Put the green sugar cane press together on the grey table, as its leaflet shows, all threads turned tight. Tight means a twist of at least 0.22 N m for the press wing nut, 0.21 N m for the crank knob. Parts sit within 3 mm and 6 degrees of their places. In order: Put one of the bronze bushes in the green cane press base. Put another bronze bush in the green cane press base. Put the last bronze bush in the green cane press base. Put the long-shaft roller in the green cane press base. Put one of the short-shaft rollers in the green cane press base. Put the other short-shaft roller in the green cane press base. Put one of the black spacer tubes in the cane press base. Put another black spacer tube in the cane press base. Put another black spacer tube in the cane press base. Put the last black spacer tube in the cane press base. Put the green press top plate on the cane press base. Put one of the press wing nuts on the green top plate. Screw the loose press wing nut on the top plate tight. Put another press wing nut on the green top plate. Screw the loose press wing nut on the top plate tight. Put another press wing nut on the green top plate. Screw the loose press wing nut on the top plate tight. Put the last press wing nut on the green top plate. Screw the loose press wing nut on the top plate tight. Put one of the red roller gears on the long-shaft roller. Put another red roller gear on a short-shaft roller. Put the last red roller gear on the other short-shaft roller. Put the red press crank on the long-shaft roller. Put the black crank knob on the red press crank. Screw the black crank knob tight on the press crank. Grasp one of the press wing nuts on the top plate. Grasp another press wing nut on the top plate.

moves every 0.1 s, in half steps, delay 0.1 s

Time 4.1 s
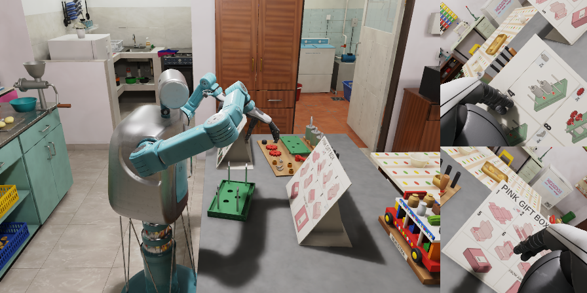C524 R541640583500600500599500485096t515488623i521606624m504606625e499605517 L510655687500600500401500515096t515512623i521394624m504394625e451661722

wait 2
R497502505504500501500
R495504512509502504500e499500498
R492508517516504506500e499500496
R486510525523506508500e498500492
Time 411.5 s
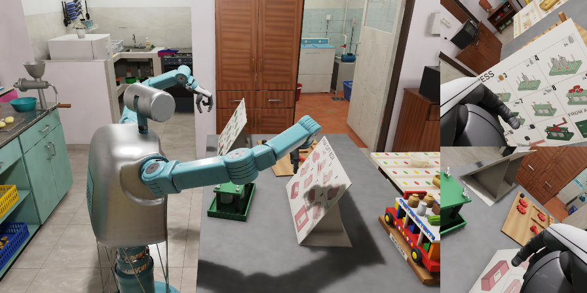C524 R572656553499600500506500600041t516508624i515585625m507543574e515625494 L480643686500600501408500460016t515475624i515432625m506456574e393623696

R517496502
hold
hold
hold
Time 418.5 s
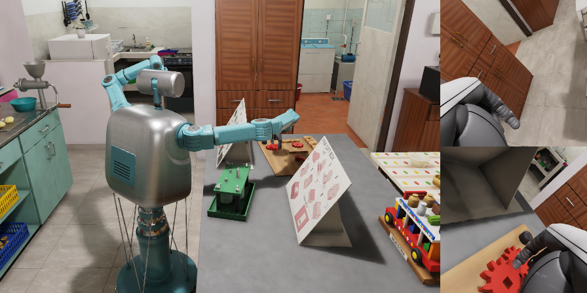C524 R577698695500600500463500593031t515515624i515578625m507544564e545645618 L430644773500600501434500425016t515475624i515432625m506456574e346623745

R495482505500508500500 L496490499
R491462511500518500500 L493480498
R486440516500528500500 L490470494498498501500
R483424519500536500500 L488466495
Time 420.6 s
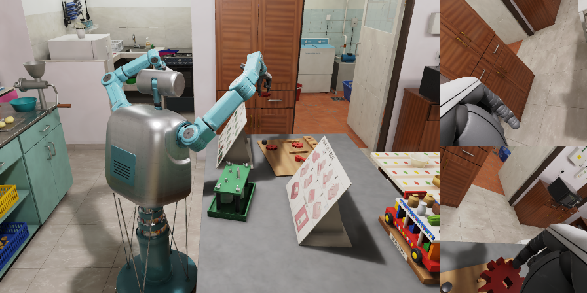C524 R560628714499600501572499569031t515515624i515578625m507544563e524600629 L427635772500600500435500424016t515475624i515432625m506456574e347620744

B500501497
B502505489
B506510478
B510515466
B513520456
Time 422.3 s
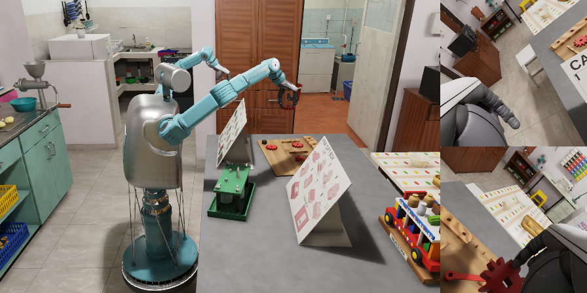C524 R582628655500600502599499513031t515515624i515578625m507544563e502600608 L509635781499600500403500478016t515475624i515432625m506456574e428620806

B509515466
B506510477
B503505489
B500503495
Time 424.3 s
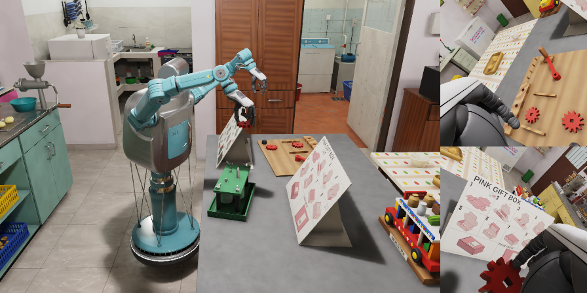C524 R523628598502600501581499441031t515515624i515578625m507545563e432600619 L557635739500600500414500551016t515475624i515432625m506456574e515620813

B496517468
B497511479
B499504491
hold
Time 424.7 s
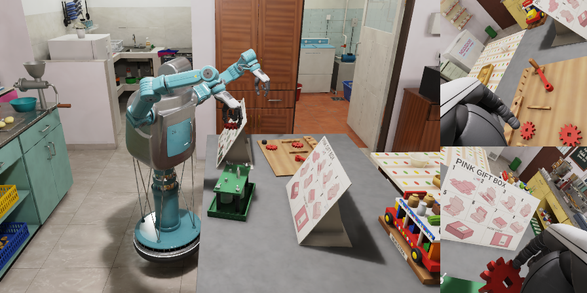C524 R511628595501600501574499433031t515515624i515578625m507545563e423600625 L560635732500600500420500559016t515475624i515432625m506456574e526620809

hold
hold
hold
R502510493
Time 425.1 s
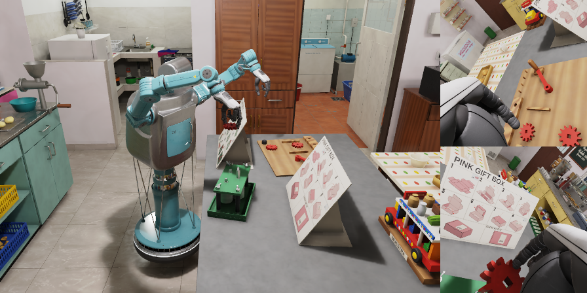C524 R511628594501600501574499433031t515515624i515578625m507545563e423600625 L559635731500600500420500560016t515475624i515432625m506456574e526620809

R506524484
R510542475500502500500
R514552467
R515564458
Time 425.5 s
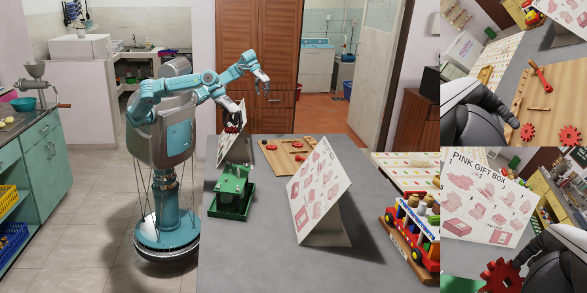C524 R512634591501600501574499432031t515515624i515578625m507545563e424603623 L559635731500600500420500560016t515475624i515432625m506456574e526620809

R518572453500502500500
R518576453e521538486
R518574460
R511564472
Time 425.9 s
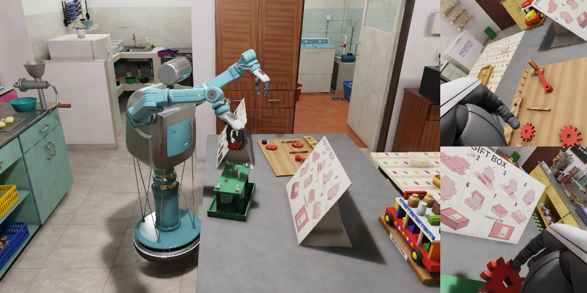C524 R516649582501600501573500432031t515515624i515578625m507545563e428611619 L560635731500600500420500560016t515475624i515432625m506456574e526620809

R506554484
R502536493500502500500e495522489
R499522498
R500510500
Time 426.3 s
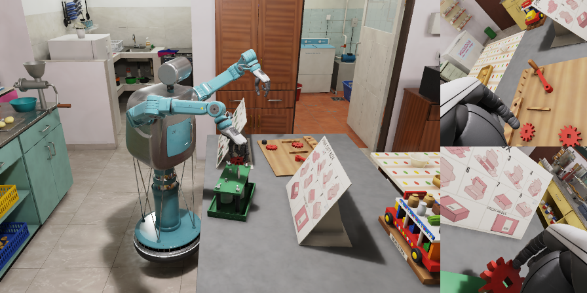C524 R517661578501600501573500431031t515515624i515578625m507545563e430617617 L560635731500600500420500560016t515475624i515432625m506456574e526620809

hold
hold
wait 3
R501502502499500498500
R499508502
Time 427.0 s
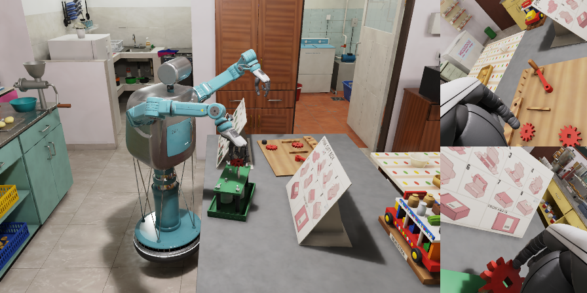C524 R517663578501600501572500431031t515515624i515578625m507545563e430618616 L560635731500600500420500560016t515475624i515432625m506456574e526620809

R498510501
R500510500
R500510500
R500508500
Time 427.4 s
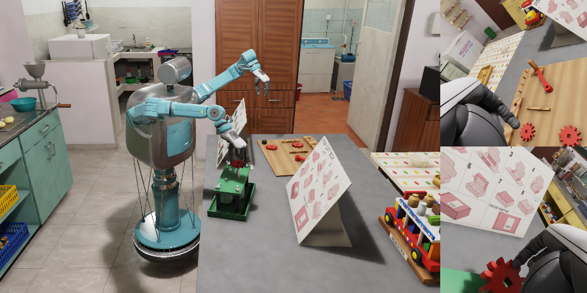C524 R517665578502600501572499431031t515515624i515578625m507545563e429619615 L559635731500600500420500560016t515475624i515432625m506456574e526620809

R500506500
R500504500
R500504500
R500504500
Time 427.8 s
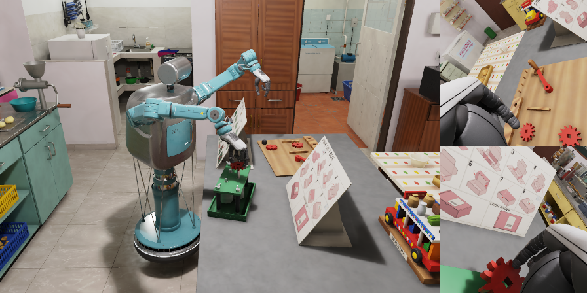C524 R517667578502600501572499431031t515515624i515578625m507545563e429619615 L560635731500600500420500560016t515475624i515432625m506456574e526620809

R500506500
R500510500
R501510502
R499506502
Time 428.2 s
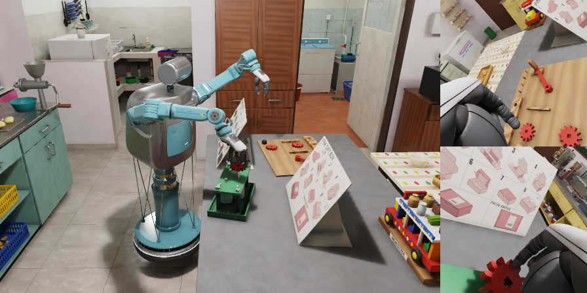C524 R518668578502600501572499431031t515516624i515578625m507545563e429620615 L559635731500600500420500560016t515475624i515432625m506456574e526620809

R498502501
R500502500
R500502500
R500502500
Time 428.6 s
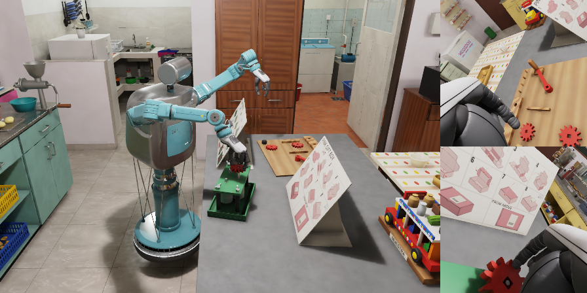C524 R517670578502600501572499431031t515516624i515578625m507545563e428621614 L559635731500600500420500560016t515475624i515432625m506456574e526620809

R500504500
R500508500
R500510500
R500510500
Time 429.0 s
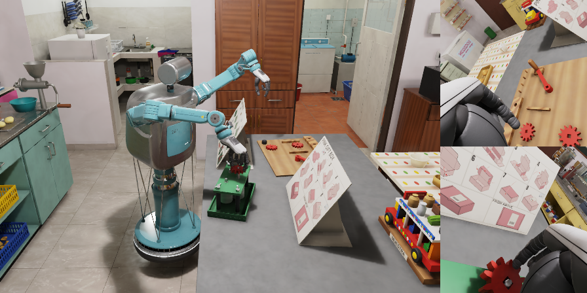C524 R517671578502600501572499431031t515516624i515578625m507545563e428621614 L559635731500600500420500560016t515475624i515432625m506456574e526620809

R500510500
R500510500
R500510500
R500510500
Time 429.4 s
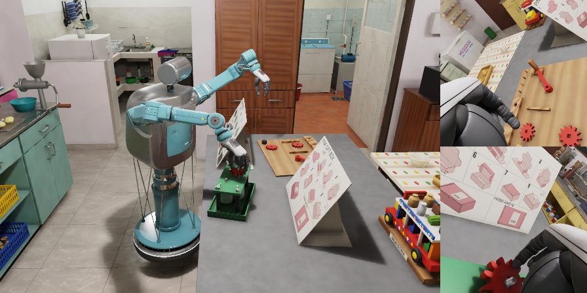C524 R518673578502600501572499431031t515516624i515578625m507545563e428622614 L559635731500600500420500560016t515475624i515432625m506456574e526620809

R501510502
R501510502
R500510500
R500510500
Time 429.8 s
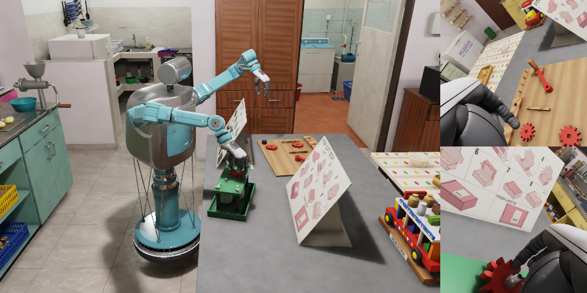C524 R518676578502600501572499431031t514516624i515578625m507545563e428623613 L559635731500600500420500560016t515475624i515432625m506456574e526620809

R500510500
R500510500
R500508500
hold
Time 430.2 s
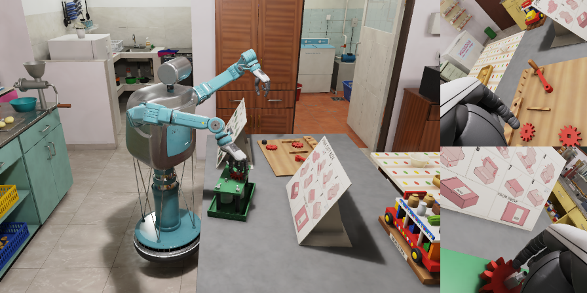C524 R518678578502600501572499431031t514516624i515578625m507545563e428624613 L559635731500600500420500560016t515475624i515432625m506456574e526620809

Rt502513499
hold
hold
R501500502t501509499i501491499
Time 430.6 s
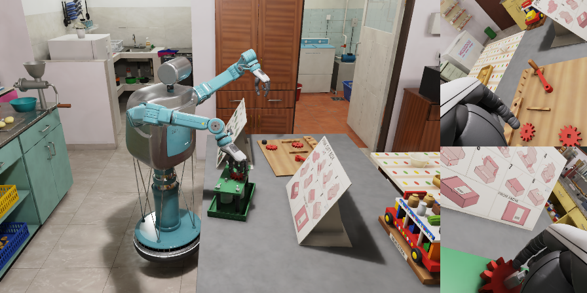C524 R518679578502600501572499431031t515515624i515578625m507545562e428624613 L559635731500600500420500560016t515475624i515432625m506456574e526620809

Rt500503500i500497500
R500500500t500499500i500501500
Rt500499500i500501500
Rt500498500i500502500
Rt500498500i500503500
Rt500494500i500507500m500500502
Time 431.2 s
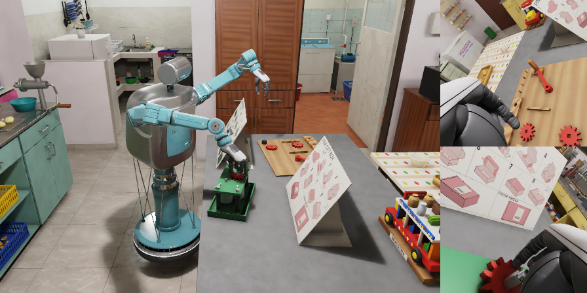C524 R518679578502600501572499431034t515513625i515579625m507545562e428624613 L559635731500600500420500560016t515475624i515432625m506456574e526620809

Ri500507500m500500505
Rt500495500i501506500m500499507
Rt500499500i501501500m499498511
Ri500499500m499499509
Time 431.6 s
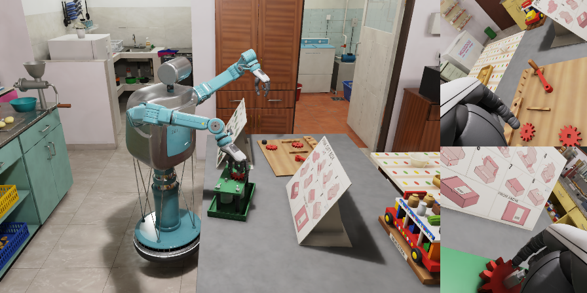C524 R518679578502600501572499431043t515507625i515587625m507545568e428624613 L559635731500600500420500560016t515475624i515432625m506456574e526620809

Rm499500508
Rm500501507
hold
hold
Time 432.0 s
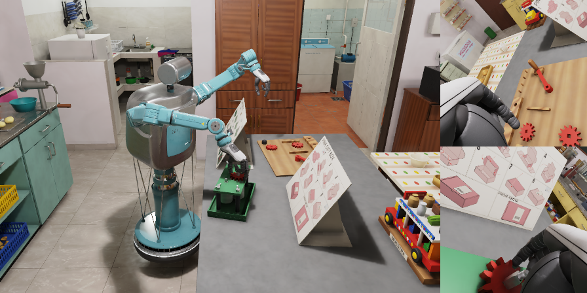C524 R518679578502600501572499431042t515508625i515586625m506544578e428624613 L559635731500600500420500560016t515475624i515432625m506456574e526620809

Rm500500503
R500496500m500500502 L502504499500502500500t500504500i500496500
R498482501m500500501 L505518495500508500500t500510500i500490500
R495464504m500499498 L508534492500516500500t500515500i500485500
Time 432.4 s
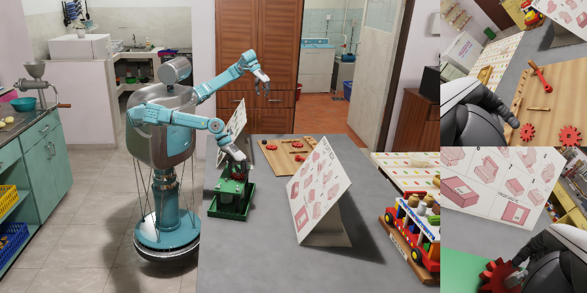C524 R517678578502600501572499431042t515508625i515586625m506544582e428624613 L560636731500600500421500561018t515476624i515430625m506456574e526620809

R479448508m500499495 L511552489500526500500t501518500i500483500
R461440515500498500500m500499494 L516568483500534500500
R434446522500496500500m500500495 L519584478500542500500t500508500
R411458531500494500500 L522596475498546501500
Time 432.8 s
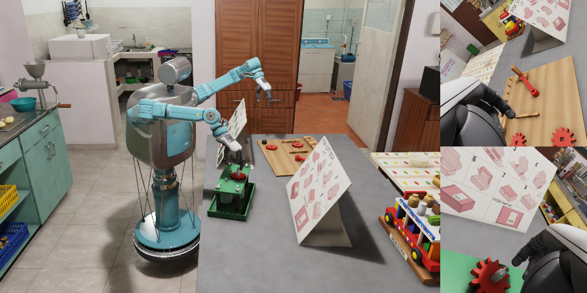C524 R511667580502600500573499432041t515508625i515586625m506543576e423619612 L563648728500600501435500576045t515494624i515412625m506456574e527626811

R400468536501494502500 L522598475498548501500
R398472536502494501500 L524598475500548500500
R398476536502494501500 L524600475500550500500e516524477
R398476536501494502500 L522600475500550500500e521520469
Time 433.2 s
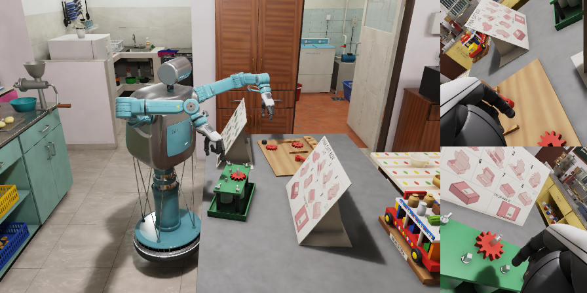C524 R490660588502600500576499435041t515508625i515586625m506543574e400615608 L568670722499600500467499594047t515496624i515411625m506456574e530634810

R400476536501494504500e405530495 L522596475500548500500
R406474534501494504500e417544494 L522590475498546499500
R419480529501494502500e434538500 L519578480498538499500
R436486522 L515562486499530498500
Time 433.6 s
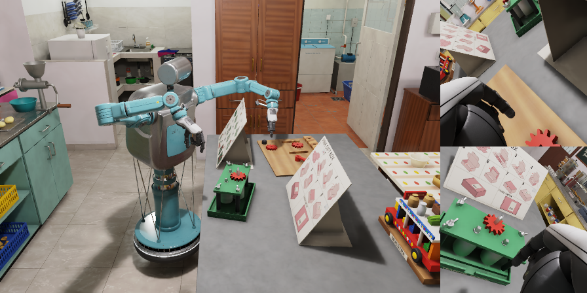C524 R469655595502600500579499438041t515508625i515586625m506543574e379621607 L572690717499600500501500600047t515496624i515411625m506456574e535639801

R457490516502498501500 L509540489500522500500
R474494509 L506524492500514500500
R488498503501498502500 L503512497
hold
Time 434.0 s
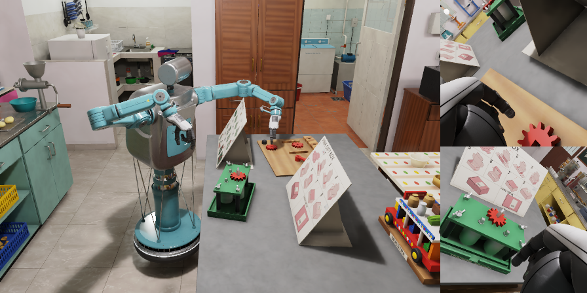C524 R461653598501600501580499440041t515508625i515586625m506543574e371626607 L574698715499600500515500599047t515496624i515411625m506456574e538643795

hold
R500500500
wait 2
L500510500
L501528498502500499500
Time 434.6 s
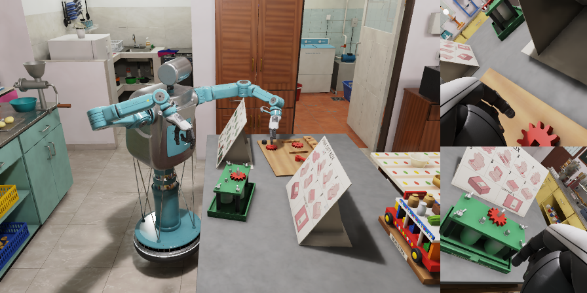C524 R461653598501600500580500440041t515508625i515586625m506543574e371626607 L574698715499600500515500599047t515496624i515411625m506456574e538644794

L501536498
L500536500
L500528500
L500520500
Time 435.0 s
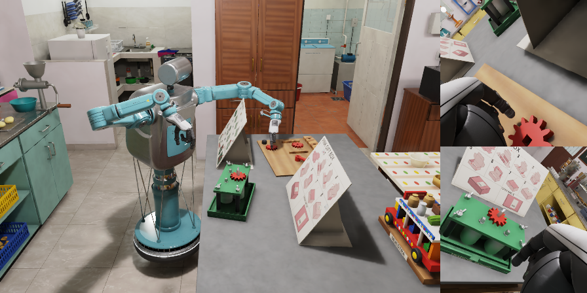C524 R461653598501600500580500440041t515508625i515586625m506543574e371626607 L575705715499600501515499599047t515496624i515411625m506456574e539646794

L500512500
L500508500
hold
hold
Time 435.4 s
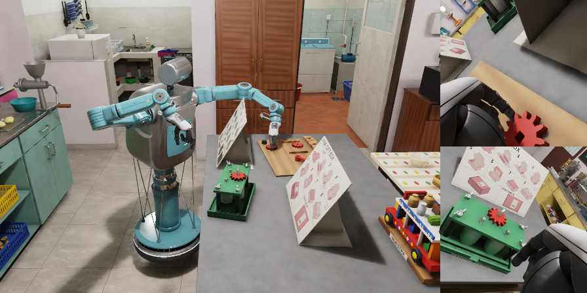C524 R461653598501600500580500440041t515508625i515586625m506543574e371626607 L575708715499600501515499599047t515496624i515411625m506456574e539648793

Lt500495500i500504500
Lt500493500i500505500
Li500505500
Lt500495500i500505500
Lt500495500i500505500
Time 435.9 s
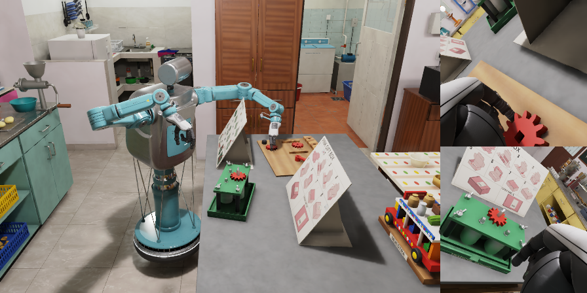C524 R461653598501600500580500440041t515508625i515586625m506543574e371626607 L575708715499600501515499599040t515491624i515415625m506456574e539648793

Li500505500
Lt500501500i500505500
Lt500498500i500504500
Lt501492500i501508500m500500497
Lt501486499i501512499
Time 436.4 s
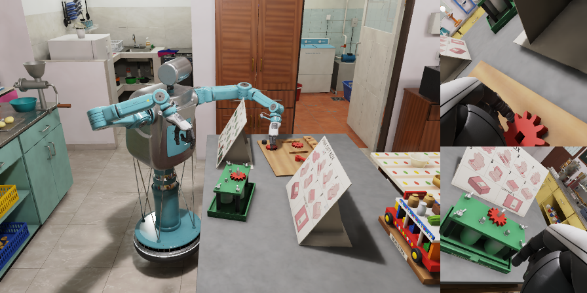C524 R461653598501600500580500440041t515508625i515586625m506543574e371626607 L575708715500600501515499599035t515489624i515421625m506456574e539648793

Lm500500497
L500494500t501485498i501514498m500500497
L500488500m500500497
L500478500m500500497
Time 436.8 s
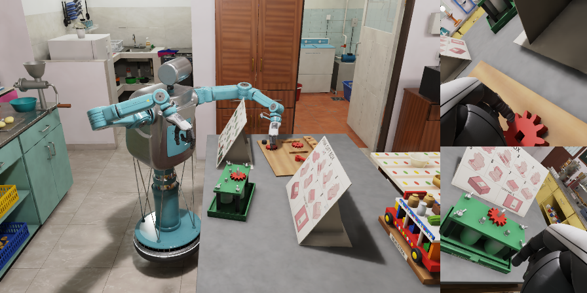C524 R461653598501600500580500440041t515508625i515586625m506543574e371626607 L575708715499600501515499599031t515486624i516423626m506456570e539647793

L500470500m500500497
L499464498
L499464498m500500497
L500472500e499486502
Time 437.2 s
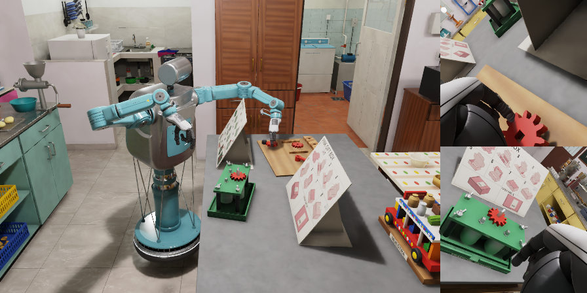C524 R461653598501600500580500440041t515508625i515586625m506543574e371626607 L575701715500600501515499599031t515485624i515423626m506456567e539646794

L500482500m500500497e497484503
L500490500e498490501
Le500500500
Lm500499499
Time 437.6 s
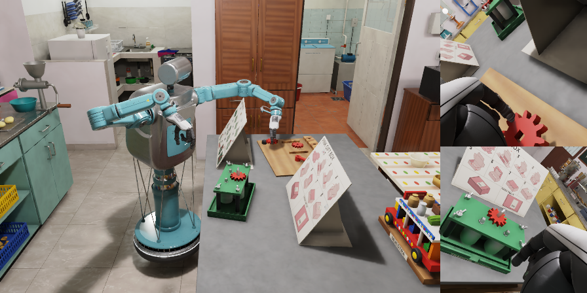C524 R461653598501600500580500440041t515508625i515586625m506543574e371626607 L575698715500600501515500599031t515485624i515423626m506456564e538643794

hold
hold
L498494501
L500480500
